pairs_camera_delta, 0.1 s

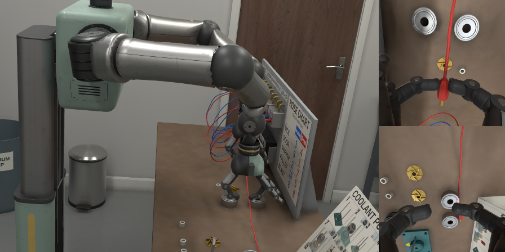R 156 211 1398, -5 94 33, 100 2 9, 26, tips 0 -23 129, 23 103 129, 0 21 130, -23 100 131. L 186 115 1706, -5 93 36, -99 1 -16, 8, tips 0 16 128, 23 -80 145, 0 -9 128, -23 -78 145. Base. Camera 818, 9 -94 -34

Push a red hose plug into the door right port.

R: position x=+20 y=+29 z=+51 rotation rx=+0.2 ry=+0.1 rz=-0.3 grip=+1 thumb thumb_x=+0 thumb_y=-1 thumb_z=-1 index index_x=+0 index_y=+0 index_z=+0 middle middle_x=+0 middle_y=+0 middle_z=+0 ring ring_x=+0 ring_y=+3 ring_z=-3 | L: position x=+2 y=-43 z=+30 rotation rx=+0.2 ry=-0.1 rz=+0.3 grip=-8 thumb thumb_x=+0 thumb_y=-17 thumb_z=-11 index index_x=+0 index_y=+0 index_z=+0 middle middle_x=+0 middle_y=+21 middle_z=-12 ring ring_x=+0 ring_y=+0 ring_z=+0 | base forward=+0 left=+0 turn_left=+0.0
